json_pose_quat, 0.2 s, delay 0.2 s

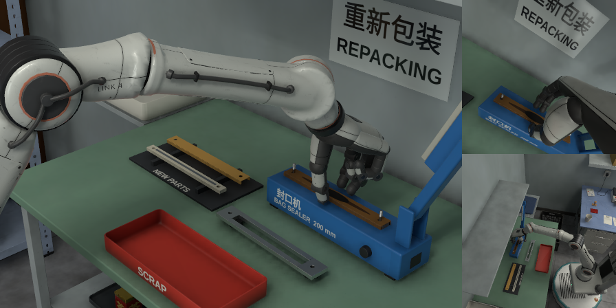R 730 -282 84, 4 8 -100, 96 -28 1, 40, tips 22 36 176, 34 97 178, 9 97 178, -14 57 94, -30 56 84. Base. Camera -336 -787 791, 72 50 -48, 57 -82 0
{"arm": {"position": [0.730, -0.282, 0.084], "rotation": [0.022, -0.799, -0.600, -0.040], "gripper": 0.040, "thumb": [0.022, 0.036, 0.176], "index": [0.034, 0.097, 0.178], "middle": [0.009, 0.097, 0.178], "ring": [-0.014, 0.057, 0.094], "little": [-0.030, 0.056, 0.084]}, "base": [0.000, 0.000, 0.000]}

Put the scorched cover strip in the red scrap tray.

{"arm": {"position": [0.734, -0.283, 0.084], "rotation": [0.012, -0.809, -0.587, 0.001], "thumb": [0.021, 0.036, 0.176]}}
